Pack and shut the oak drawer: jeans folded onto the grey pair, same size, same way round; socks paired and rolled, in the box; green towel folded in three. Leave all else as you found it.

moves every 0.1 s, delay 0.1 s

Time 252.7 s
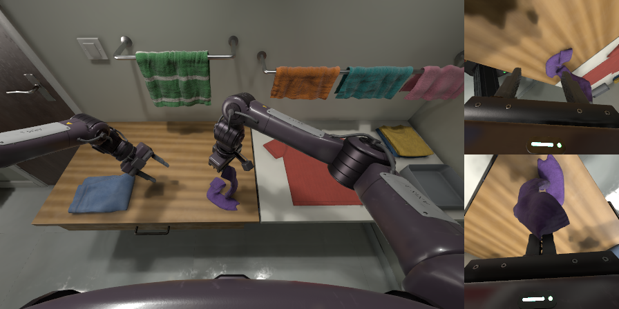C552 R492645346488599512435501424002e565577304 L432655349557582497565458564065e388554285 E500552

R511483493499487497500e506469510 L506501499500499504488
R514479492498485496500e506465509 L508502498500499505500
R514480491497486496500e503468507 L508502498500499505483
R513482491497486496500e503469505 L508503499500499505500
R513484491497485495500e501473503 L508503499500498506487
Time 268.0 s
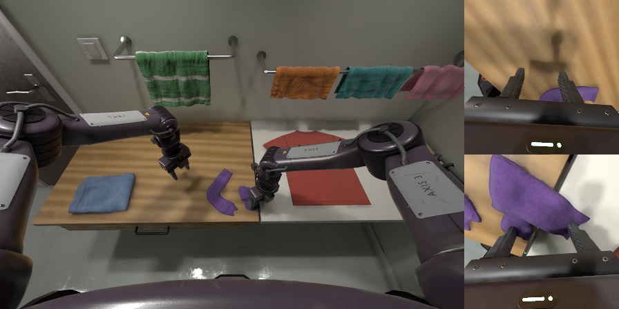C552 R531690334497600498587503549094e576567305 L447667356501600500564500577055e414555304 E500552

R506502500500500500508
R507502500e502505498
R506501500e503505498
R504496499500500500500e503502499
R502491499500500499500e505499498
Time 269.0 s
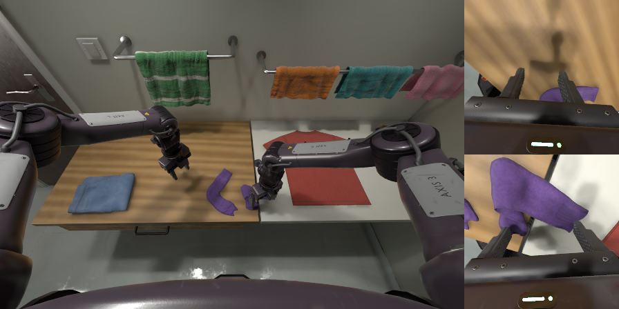C552 R533685335500600500592500540094e581567303 L447667356501600500564500577055e413555303 E500552

R504495502500517500486
R505494503500517500500
R505494504500515500500
R503496502500509500500
hold
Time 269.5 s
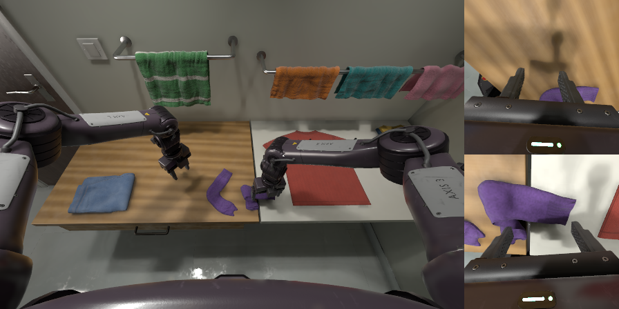C552 R535683337500600500599500514094e583568302 L447667356501600500564500577055e413555303 E500552

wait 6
L501499499
hold
L501499499
hold
hold
R504498502500507500493
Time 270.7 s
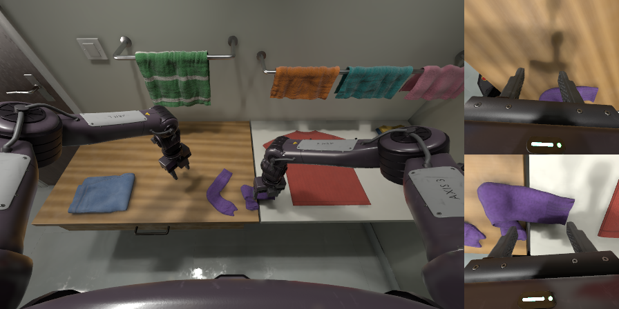C552 R535683337500600500599500514080e583568302 L448667356501600500564500577055e413555303 E500552

R507497506500514500486
R509496508500516500500
R510497508500516500480
R510498508500517500500
R509498508500516500500
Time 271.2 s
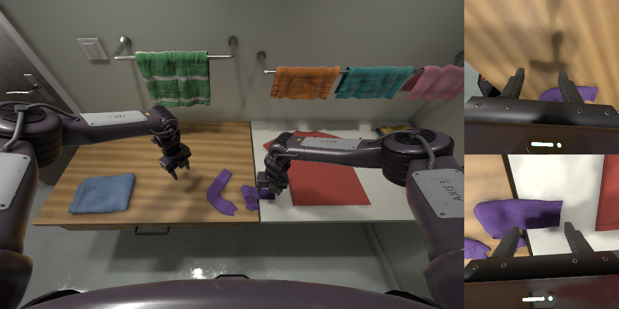C552 R539681341500600500599500488060e585569301 L448667356501600500564500577055e413555303 E500552

R506498505500509500500
hold
hold
hold
R499505499500499499497
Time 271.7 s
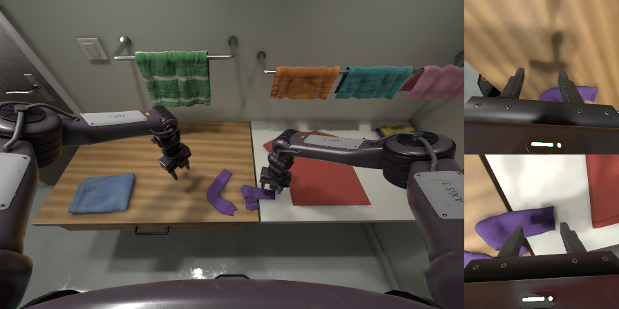C552 R541681343500600500597500477060e585569300 L448667356501600500564500577055e413555303 E500552

R497510499500498499494
R496511499500497500500
R496511499501497500490
R496511499501497499500
R496510499500497499500
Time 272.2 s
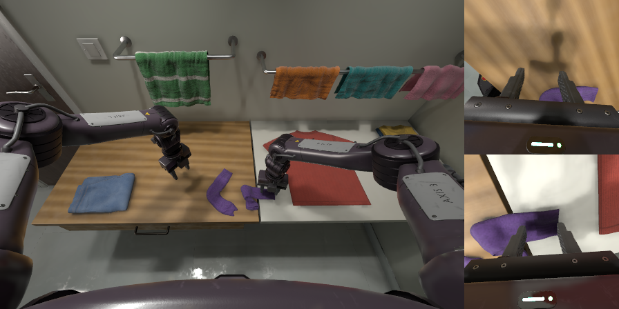C552 R539687344501600500598499482050e581573301 L448667356501600500564500577055e413555303 E500552

R498508499500498500500
R500507499
R501506499
R501505498
R500503498
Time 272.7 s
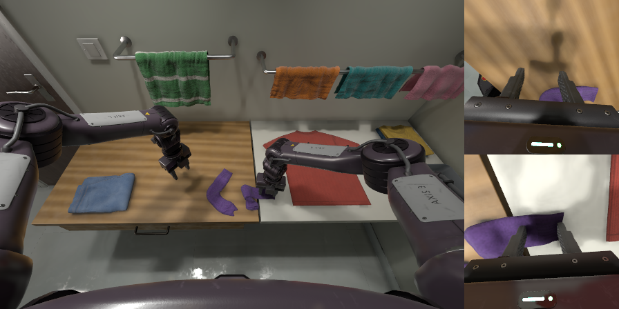C552 R539691344501600500599499483050e579575301 L448667356501600500564500577055e414555304 E500552

R500503498500500500492
R499502498
R498502499499500500490
R497503499
R496503498
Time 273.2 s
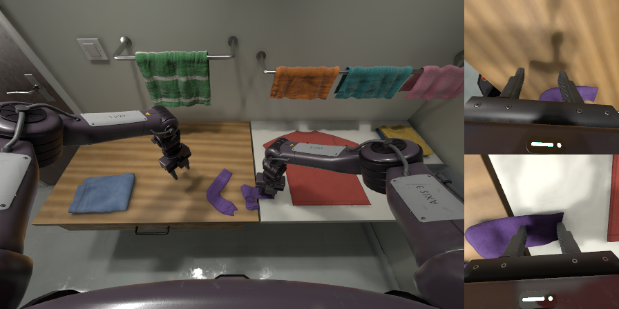C552 R538691344501600500599499483040e577575302 L448667356501600500564500577055e414556304 E500552

R497502498500500499490
R497503498500500500490
R498503498500500500496
R497503498500500500490
R497503498
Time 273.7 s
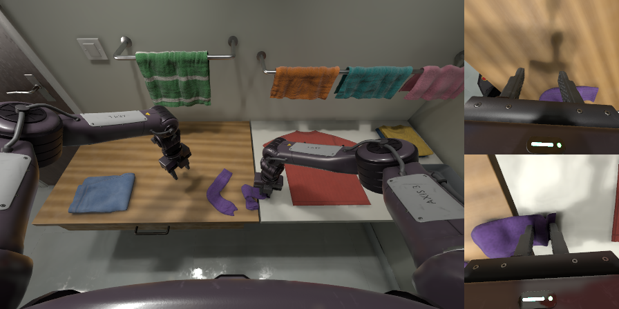C552 R536691345501600500599499484020e576576302 L448667357501600500564500577055e414556304 E500552

R497503498500500500494
R496503498
R496503498500500500495
R496503498
R496503498500500500497
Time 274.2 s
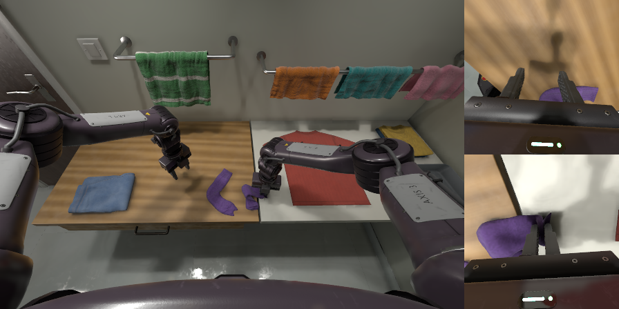C552 R535691345502600500599498483009e574576302 L448667357501600500564500577055e414556304 E500552

R496503498
R497503498
hold
hold
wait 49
R496493498499501501500
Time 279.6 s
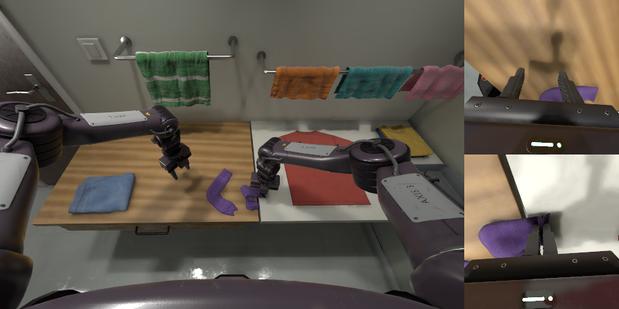C552 R533691345502600500599498483004e574576303 L448667357501600500564500577055e414556304 E500552

R492484498
R492478499500502501500
R492476498
R493475498501502500500
R492475498
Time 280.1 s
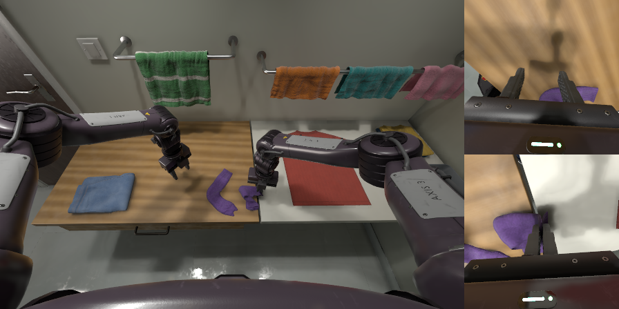C552 R529679345501600500598499480004e576571303 L448666356501600500564500577055e413555303 E500552

R493476498500502501500e499487505
R492476498499503501500e497487505
R492475498500506500500e499490503
R492473497500510500500
R493471497500513500500
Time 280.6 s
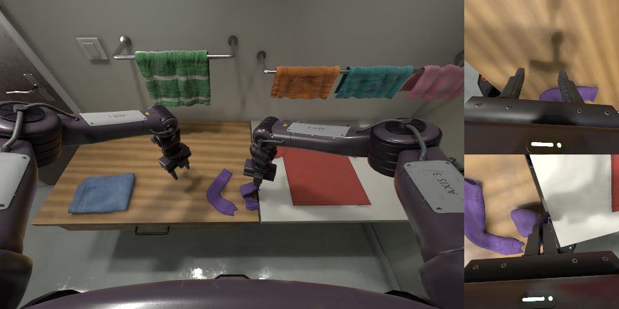C552 R525666344500600500596500471004e578564304 L448666356501600500564500577055e413555303 E500552

R493469497500513500500
R493470496500513500500 L501499499502501498500
R493470496500513500500e496485504 L501499499503502495500
R492473496500512500500e495481504 L501499499503502494500
R492475496500512500500e492481505 L500499499503502493500
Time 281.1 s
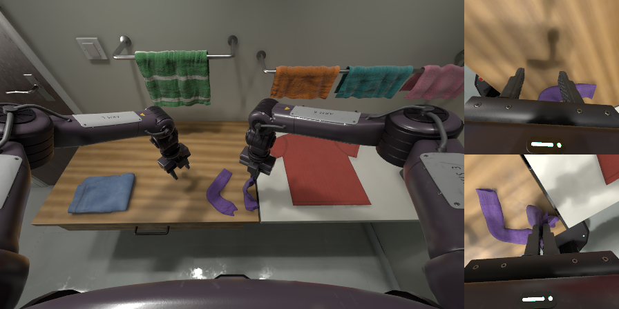C552 R520649343500600500584500446004e579556305 L448666356508600503565492575055e409555301 E500552

R492480496499513500500e491482504 L500499499503502493500
R492485497499513500500e490484503 L500499499503502493500
R492489498500514500500e490488503 L500499499503502494500
R492491498500516500500e490489503 L500498499503502494500
R493493497500517500500e489490502 L500498499503501493500
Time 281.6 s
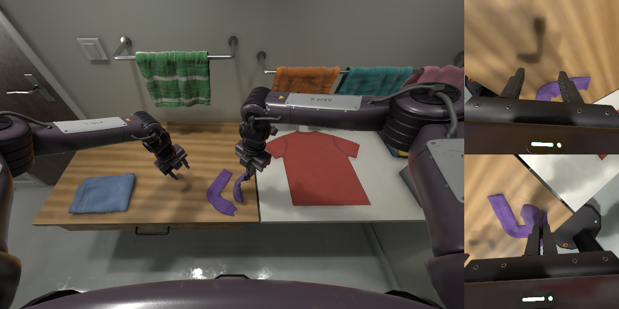C552 R516643342500600500568500427004e576548307 L448666356519598508566481572055e402556297 E500552

R493493498500517500500e491489502 L499497499504501493500
R492494498500517500500e491491502 L498497498504502494500
R492494498500518500500e491495502 L499497498503502494500
R493495498500518500500e489497502 L499498498503502493500
R493495498500517500500e489496502 L498498498503502493500
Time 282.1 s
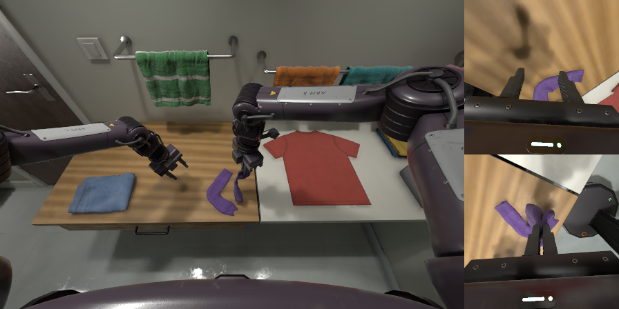C552 R511640342500600500541500409004e571543308 L447665356532594513565468569055e395557292 E500552

R492495498500517500500e491495501 L498498498503502494500
R492496498500517500500e490496501 L498497499503502494500
R493496498500517500500e490496501 L497497498503502493500
R492495498500517500500e491496501 L497495499504502493500
R492497498501517500500 L496497498503502494500
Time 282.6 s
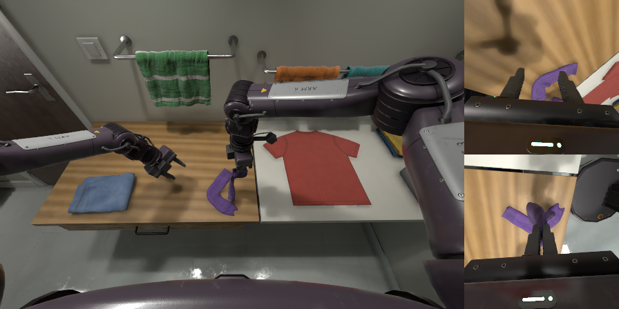C552 R506637341500600499509499400004e567540308 L445664356544588517563456564055e390558286 E500552

R492497499501517500500e491499501 L497497498503502494500
R492498499500517500500e488497501 L497497498503502493500
R492497499500517500500e490499501 L497497498503502493500
R492498498500517500500e492503501 L496497497503502494500
R493499498500516500500 L497496497503502494500
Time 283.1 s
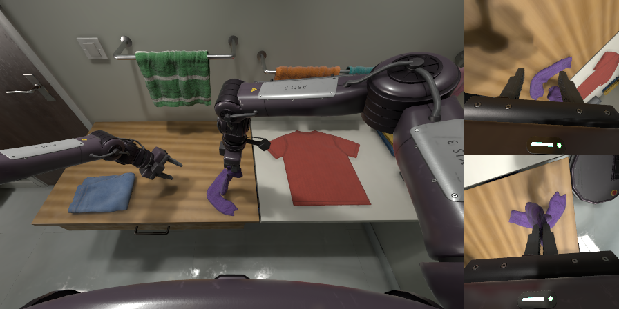C552 R501636341500600500477500403004e563540309 L443663356555581519560446559055e387559282 E500552

R496499499500510500500 L498497498
R499499499 L500498499501500499500
hold
hold
hold
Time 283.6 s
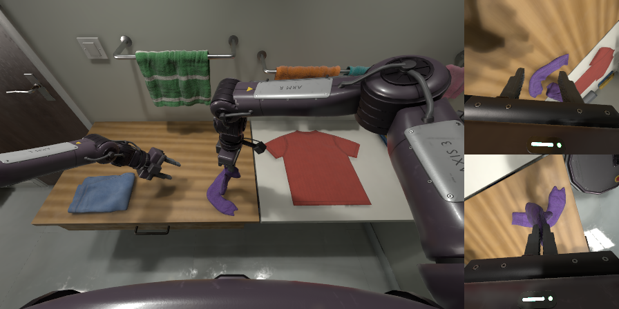C552 R500636341500600500468500405004e562541309 L442662355558579521558442557055e386560281 E500552

hold
R502499498
hold
hold
hold
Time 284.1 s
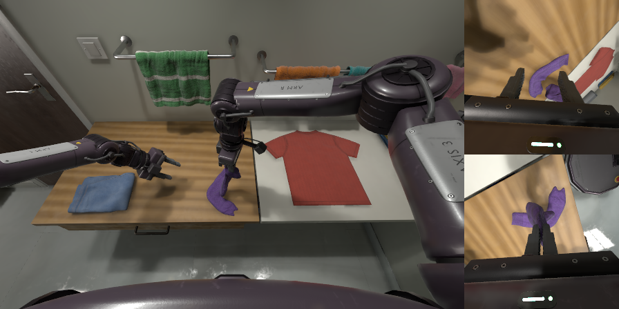C552 R500636341500600500468500405004e562541309 L442662355558579521558442557055e386560281 E500552

hold
hold
hold
hold
hold
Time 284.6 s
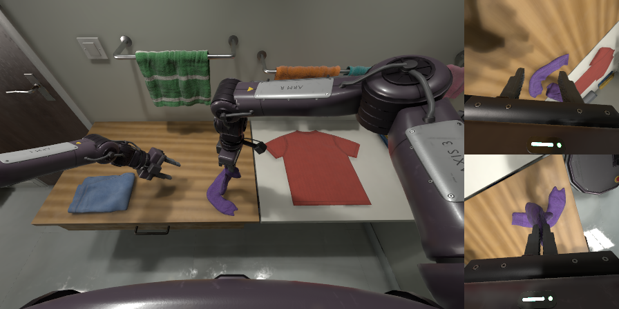C552 R500636341500600500468500405004e562541309 L442662355558579521558442557055e386560281 E500552

hold
hold
R501500499500490500500
R501500499500479500500
R502499499500473501500
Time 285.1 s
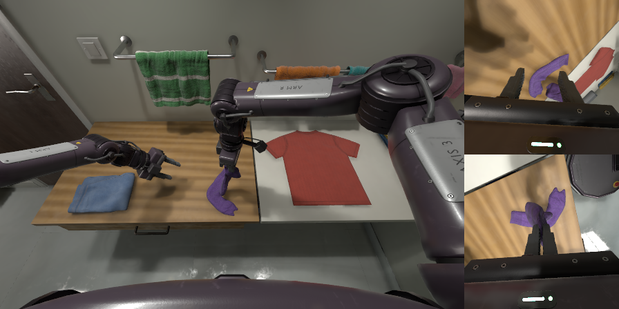C552 R500636341500600500483500401004e561540309 L442662355558579521558442557055e386560281 E500552

R502499498500469501500
R501499498500464500500
R501499499500459500500e489489499
R501499500500455500500
R501499499501452500500
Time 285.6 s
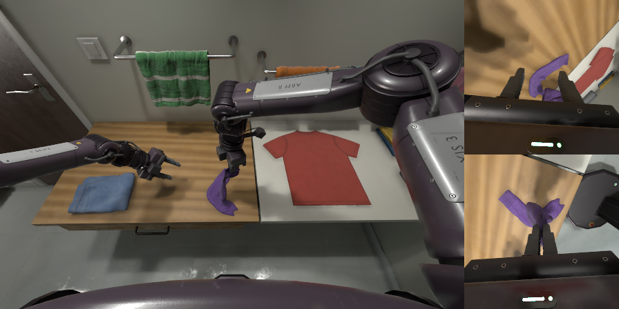C552 R500637341500600500552499415004e559534308 L442662355558579521558442557055e386560281 E500552

R501499498500450501500e490486497
R501499499500449500500
R501499499500449500500
R501499498500450500500
R502499498500450501500e493493498
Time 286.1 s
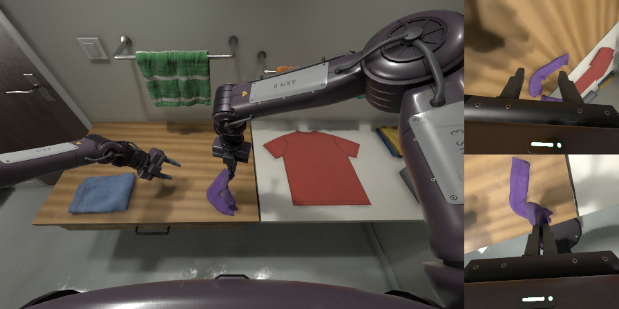C552 R500636341500600500600500493004e555526306 L442662355558579521558442557055e386560281 E500552

R502499499500450501500e497499500
R502499499500453500500e497501500
R501500499500457500500e498504501
R500499499500461500500
R501499499500466500500e497501500
